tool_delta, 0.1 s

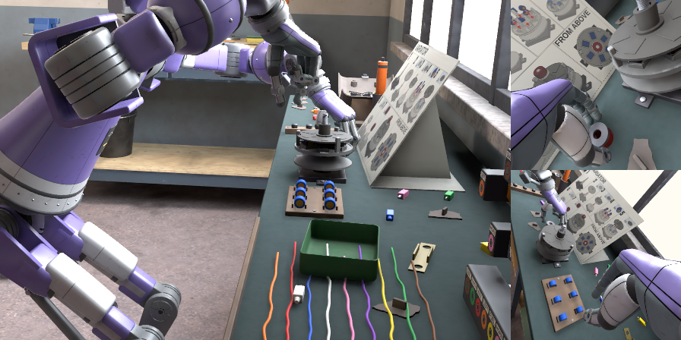R 63 187 1067, 0 100 0, 81 0 58, 10, tips 15 29 125, 16 64 125, 6 44 75, -10 40 66. L 195 375 1452, 0 100 0, -83 0 56, 44, tips 15 -17 124, 23 -76 125, 6 -77 126, -10 -41 63. Base. Camera 400, 1 29 96, 100 -2 0

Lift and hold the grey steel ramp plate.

R500500500500500500501t500501499i500501500m500499499r500500501 L500500496500500500501t500500500i500500500m500500500r500500502 B500500500
